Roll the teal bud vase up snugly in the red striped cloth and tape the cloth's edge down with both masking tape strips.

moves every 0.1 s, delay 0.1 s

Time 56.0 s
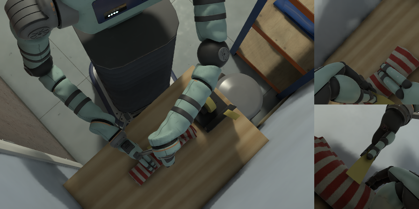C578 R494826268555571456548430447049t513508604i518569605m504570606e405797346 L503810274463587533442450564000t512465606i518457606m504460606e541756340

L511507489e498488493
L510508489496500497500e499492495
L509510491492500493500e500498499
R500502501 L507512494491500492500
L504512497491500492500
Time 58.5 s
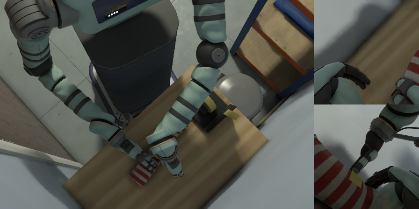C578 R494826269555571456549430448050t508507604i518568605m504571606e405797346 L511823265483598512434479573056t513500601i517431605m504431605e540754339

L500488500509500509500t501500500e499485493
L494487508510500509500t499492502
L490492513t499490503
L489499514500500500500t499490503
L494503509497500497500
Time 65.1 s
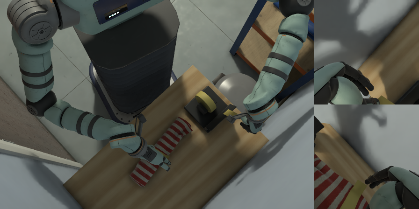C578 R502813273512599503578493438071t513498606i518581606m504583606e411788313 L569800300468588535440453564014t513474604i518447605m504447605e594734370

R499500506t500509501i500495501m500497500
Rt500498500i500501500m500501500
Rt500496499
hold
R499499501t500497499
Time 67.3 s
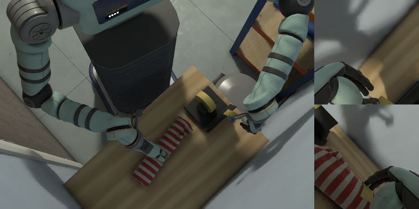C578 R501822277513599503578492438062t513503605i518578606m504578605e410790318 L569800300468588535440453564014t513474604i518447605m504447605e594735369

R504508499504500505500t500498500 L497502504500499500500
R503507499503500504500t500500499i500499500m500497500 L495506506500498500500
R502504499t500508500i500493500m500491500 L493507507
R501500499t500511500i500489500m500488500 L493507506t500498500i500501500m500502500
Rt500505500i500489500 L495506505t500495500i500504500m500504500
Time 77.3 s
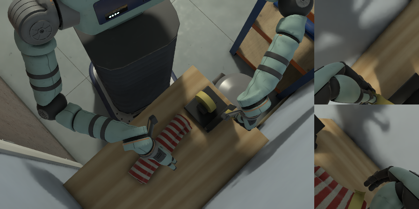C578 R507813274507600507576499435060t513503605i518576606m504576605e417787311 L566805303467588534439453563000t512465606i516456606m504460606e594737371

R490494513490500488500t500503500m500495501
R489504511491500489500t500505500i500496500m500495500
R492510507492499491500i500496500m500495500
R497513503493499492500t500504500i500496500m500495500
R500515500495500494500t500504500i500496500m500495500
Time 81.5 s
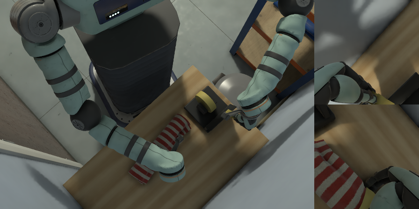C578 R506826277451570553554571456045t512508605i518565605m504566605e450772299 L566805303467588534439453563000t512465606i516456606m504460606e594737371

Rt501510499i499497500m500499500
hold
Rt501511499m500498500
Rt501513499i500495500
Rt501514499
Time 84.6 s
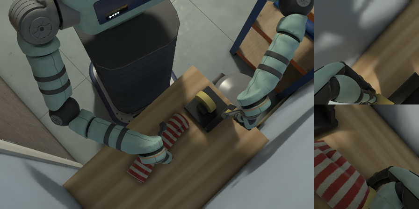C578 R502826280474590534570542443049t512506604i517567605m503568605e427784306 L565804304467588534439453563000t512465606i516456606m504460606e594736371

R493498507488500486500 L497488503
R493499507488500486500 L497485503
R493500507488500486500 L498483502
R493500507488500485500 L498482501
R493500507489500485500 L496480498
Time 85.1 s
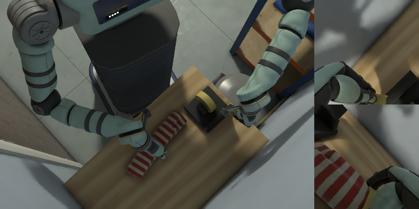C578 R500825282500599512577508437049t512506604i517567605m503568605e411789317 L564797305468588534439453563000t512465606i516456606m504460607e595732372

R494500507489499486500 L490479495500499500500
R494501507488499486500 L475485492499498500500
R493502507488500485500 L461493490499497500500
R493502507488500485500 L454498489499497500500
R494502506488500486500 L453499490499497500500
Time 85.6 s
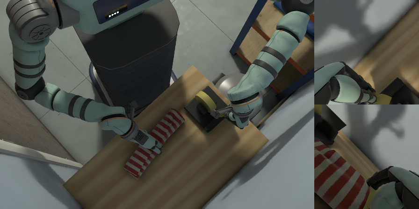C578 R497825284527596491574473439049t512507605i517568605m503569605e398792330 L551791301466589532436454562000t512465606i516456606m504460607e590728362

R494503506488500486500 L454502493499497500500
R494503507488500485500 L455506496499498501500
R495504507488500485500 L456511499498498501500
R496504506488500486500 L456515501498497500500
R496504505490500489500 L457517503499497500500
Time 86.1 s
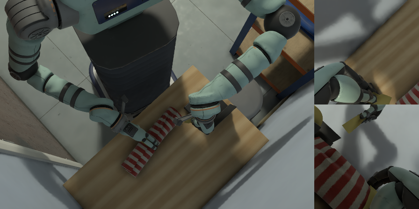C578 R495826287552580471562441449050t512507605i517569605m503570605e395794347 L526795297465589528433455560000t512465606i516456606m504460607e577731349

R497503504493500492500 L457517503499497501500
R498503503496500495500 L457517503498498501500e472516485
L461517503498498500500e472517487
Rt501507500i500496500m500497499 L471518502499498500500
Rt501514499i500491500m500495499 L482520501
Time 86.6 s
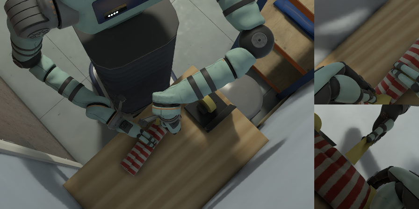C578 R494826287560571464555430455050t512508605i517570605m503570606e396795353 L503806298464590525431456557000t512465606i516456606m504460607e562739341

R501501501t501520498i500487499m500492499 L493520500
L500519500
L502511501
L501502501
hold
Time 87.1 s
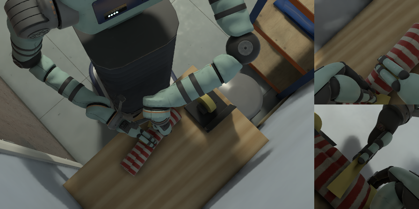C578 R494826288560571464555430455050t512509605i517571605m503572606e396795353 L500815298463590525431456557000t512465606i516456606m504460607e559745341

hold
L504498498499497500500
L508498495499495500500
L507498495
L505498497500499499500
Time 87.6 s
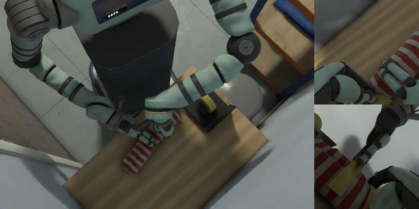C578 R494826287560571464555430455050t512509605i517571605m503572606e396795353 L502815296462590522428456554000t512465606i516456606m504460607e560744341

L505501497499499498500
L507503496497500497500
L507504496496500496500
Rt501518497 L506505497496500495500
L504505499496500495500
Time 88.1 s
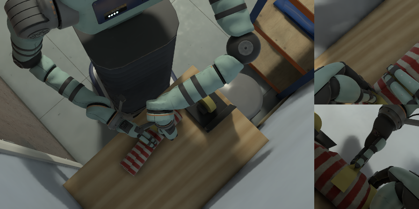C578 R494826287560571464555430455049t513509605i517571605m503572606e396795353 L505817293468593518425464556000t512465606i516456606m504460606e559745341

L502505500496500495500
L500504501497500496500
L500503502498500497500
L500505502498500497500
L500507502498500497500t503476491
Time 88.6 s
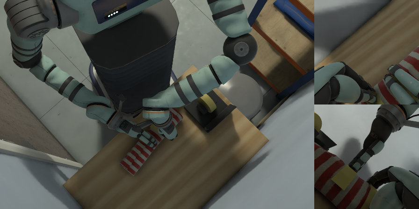C578 R494826288560571464555430455049t513510604i517571605m503572606e396795353 L506819293475596513423472557000t512465606i516456606m504461606e557745340

L500508501498500498500t502487495i501507497m499498498
L501508501t501508499i502487501m499481501
L502508500t501523499i501478500m500473500
L503508499t500526499i500478500
L503507499t500527498i500483499m501481500
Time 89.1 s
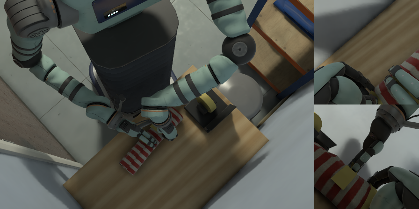C578 R494826288560571464555430455049t513510604i517571605m503572606e396795353 L507820292476597511423475558025t513478605i518439606m503440606e557746340

Rt500503500i500499500m500499500 L502505500t501522498i500492499
Rt501510499i500494500m500497499 L501504501t500517497i500497499m500496500
Rt501517498i500490499m500494499 L501501500t500505499
Rt501520497i500486499m500492499 L502499499t500495501
L503498499500500500500t500491502
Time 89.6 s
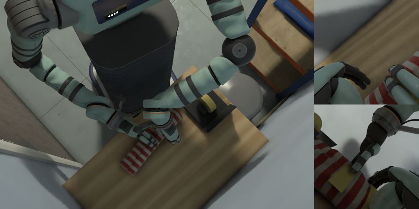C578 R494826287560571464555430455049t513511604i517572605m503573605e396795353 L508822292477597511423474558053t513497603i518432605m504431605e557747341

L503499499
Ri500486499 L503498499501500501500
L504494498503500504500t500494500
L504490498505500508500t500494500
L499490502506500508500t500497500
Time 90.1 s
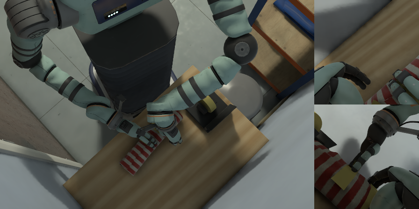C578 R494826287560571464555430455049t513511604i517573605m503573605e396795353 L509820290470594516425467556046t513490604i518432605m504431605e559746342

L493493507505500505500t500500501
L491499508501500501500t500501500
L492504507497500497500
L497506504495500494500
L501506500495500494500
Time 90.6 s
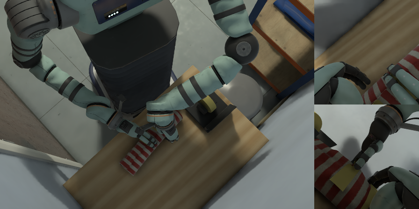C578 R494826287560571464555430455049t513511604i517573605m503573605e396795353 L506820293471594516424467556045t513490604i518432605m504431605e558746341

L502505499496500495500
L502504500496500495500
hold
hold
L503496499502500503500
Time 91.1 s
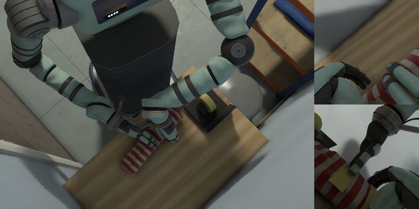C578 R494826288560571464555430455049t513512604i517573605m503573605e396795353 L506822293477597511422475558048t513492604i518432605m504431605e556747340

L506493497505500506500t500496501
L511495493
L515499490499500499500t500499500
L511504493495500495500
L506507497494500492500
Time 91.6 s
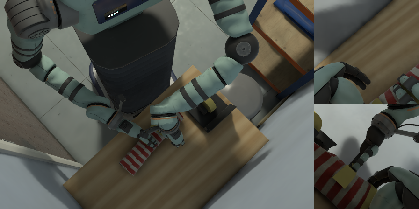C578 R494826287560571464555430455049t513512604i517573605m503573605e396795353 L512821288475596512423473558049t513494604i518432605m504431605e559746341

L502506500496500494500
L501506501t500492500
L503505499500500500500t500490500
L505504498501500501500t501488500
L504506499498500496500t501487500
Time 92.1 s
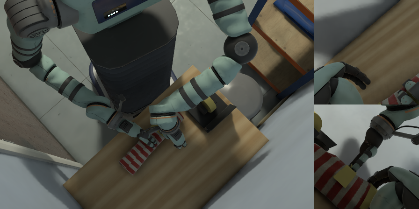C578 R494826288560571464555430455048t514512605i517573605m503573605e396795353 L513822287476597511423474558053t512497604i518432605m504431605e559746341

L501507501494500491500t501485500
L500508502495500493500t501483500
L500510502497500496500t501482500
Lt501480500
Lt501479499
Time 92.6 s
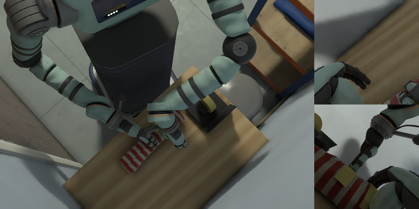C578 R494826288560571464555430455048t514512605i517573605m503573605e396795353 L513821287482598507422481559053t512498604i518432605m504431605e558746341

L501510501t501477499
Lt501476499
Lt501475498
Lt502474498
hold
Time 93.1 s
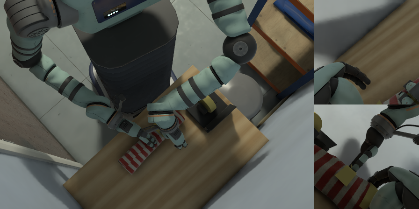C578 R494826288560571464555430455048t514513604i517573605m503573605e396795353 L513821287482598507422481559049t513493604i518432605m504431605e558746341

Lt501476497
Lt501477497
Rt499515497i500486499 Lt500485498
Lt499492499
Lt499508502
